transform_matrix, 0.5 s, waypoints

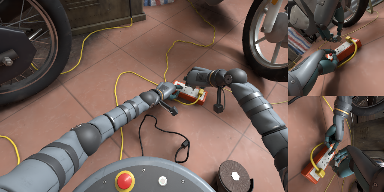R 553 -227 97, 49 -23 -84, 35 93 -6, 13, tips 11 34 122, 22 61 126, 4 63 126, -12 54 122, -28 57 109. L 533 -137 18, 18 -29 -94, -77 55 -32, 0, tips 33 -78 94, 30 -114 120, 5 -40 64, -10 -38 59, -22 -38 55. Camera 123 -1 641, 56 0 -83, -1 -100 0
right matrix: -0.801 0.351 0.485 0.553 0.267 0.935 -0.235 -0.227 -0.536 -0.058 -0.842 0.097; gripper: 0.013; thumb: 0.011 0.034 0.122; index: 0.022 0.061 0.126; middle: 0.004 0.063 0.126; ring: -0.012 0.054 0.122; little: -0.028 0.057 0.109
left matrix: -0.613 -0.768 0.183 0.533 -0.780 0.554 -0.290 -0.137 0.122 -0.320 -0.939 0.018; gripper: 0.000; thumb: 0.033 -0.078 0.094; index: 0.030 -0.114 0.120; middle: 0.005 -0.040 0.064; ring: -0.010 -0.038 0.059; little: -0.022 -0.038 0.055

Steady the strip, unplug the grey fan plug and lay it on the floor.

right matrix: -0.802 0.350 0.485 0.553 0.267 0.935 -0.233 -0.227 -0.534 -0.057 -0.843 0.101; gripper: 0.000; thumb: 0.018 0.062 0.111; index: 0.020 0.040 0.117; middle: 0.004 0.047 0.119; ring: -0.012 0.055 0.122
left matrix: -0.605 -0.783 0.148 0.529 -0.789 0.563 -0.246 -0.132 0.110 -0.265 -0.958 0.006; thumb: 0.033 -0.078 0.095; index: 0.026 -0.097 0.125; ring: -0.009 -0.038 0.059; little: -0.021 -0.038 0.055
